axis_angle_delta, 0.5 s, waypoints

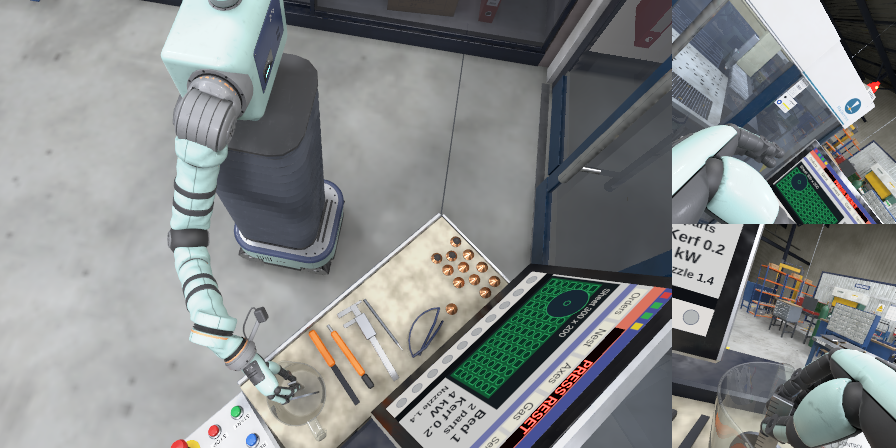R 267 -679 137, 57 6 -82, 50 -82 29, 4, tips 13 33 105, 18 50 106, 2 48 105. L 333 86 498, 6 -100 8, -99 -5 14, 81, tips 13 10 103, 18 -89 104, 3 -89 105. Camera 357 -670 1111, -7 33 -94, 98 21 0

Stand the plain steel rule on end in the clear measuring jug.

right position: 0.0 0.0 0.0; gripper: 1.1; thumb: -0.1 0.0 0.0; index: -0.1 0.6 0.0; middle: 0.1 0.6 0.0
left position: 0.1 0.1 0.0; rotation: -0.75 0.66 -0.03 0.1
